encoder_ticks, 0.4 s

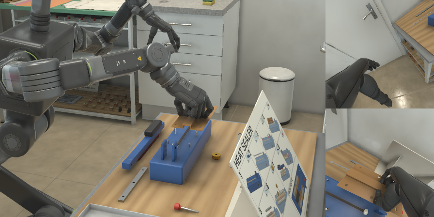R joints 124 52 -107 102 77 -60 67, 595 -223 181, 4 20 -98, 99 -15 1, 10, tips 18 29 107, 18 64 108, 6 45 63, -10 43 56, -22 42 50. L joints 16 68 35 125 76 -102 21, 386 427 194, 0 0 -100, -100 0 0, 96, tips 15 12 123, 21 -106 124, 4 -106 125, -13 -107 122, -28 -104 102. Torso joints 174. Base. Camera 735 -1506 753, -16 91 -39, 98 17 -1
3463,2643,827,3203,2921,1361,2812,10,18,29,107,18,64,108,6,45,63,-10,43,56,-22,42,50,2227,2824,2445,3467,2908,890,2290,96,15,12,123,21,-106,124,4,-106,125,-13,-107,122,-28,-104,102,174,0,0,2048

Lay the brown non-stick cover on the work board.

3481,2678,877,3020,3061,1339,2556,0,19,42,100,21,50,100,6,44,63,-10,43,56,-22,42,51,2228,2825,2446,3467,2909,890,2290,96,15,12,123,21,-106,124,4,-106,125,-13,-107,122,-28,-104,102,173,0,0,2048
